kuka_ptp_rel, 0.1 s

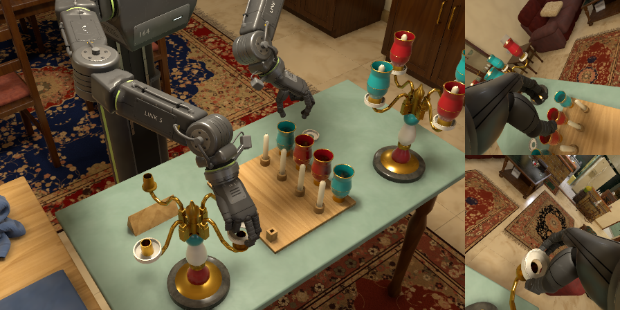R joints 90 31 -98 46 76 -54 34, 734 -305 313, -3 0 -100, 98 -21 -3, 49, tips 13 8 105, 20 70 105, 5 70 106, -9 36 47, -18 35 43. L joints 116 1 -129 84 87 -77 124, 579 33 330, 3 2 -100, -70 -71 -4, 37, tips 12 -14 104, 20 -64 105, 5 -64 105, -8 -34 55, -18 -33 50. Torso joints 820. Base. Camera 1187 -771 1090, -53 52 -67, 70 71 -1

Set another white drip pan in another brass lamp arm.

R: PTP_REL {A1 -0.37, A2 0.03, A3 0.40, A4 -0.37, A5 0.54, A6 0.33, A7 -0.41}
R: GRIP(34.4)
L: GRIP(37.5)
